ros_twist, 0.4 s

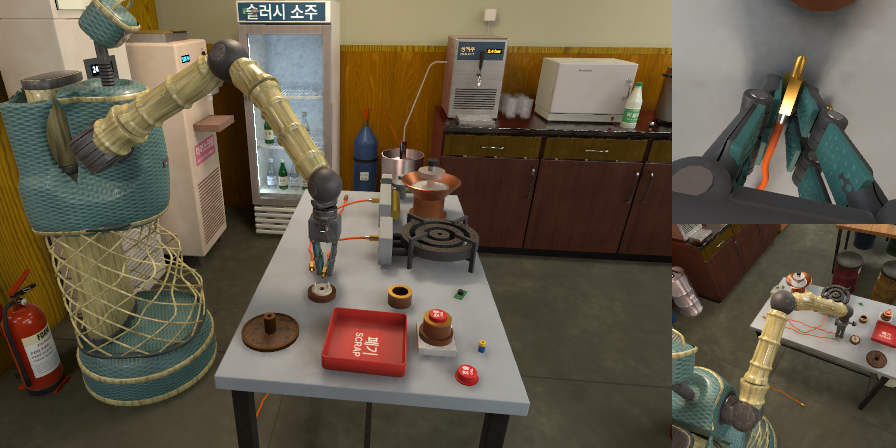R 775 -585 822, 0 0 -100, -98 18 0, 15. Camera 749 -1650 1448, 5 90 -43, 100 -5 0

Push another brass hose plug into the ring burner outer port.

twist: {linear: {x: 0.001, y: -0.001, z: 0.096}, angular: {x: 0.00, y: 0.00, z: 0.48}}
gripper: {position: 0.000}
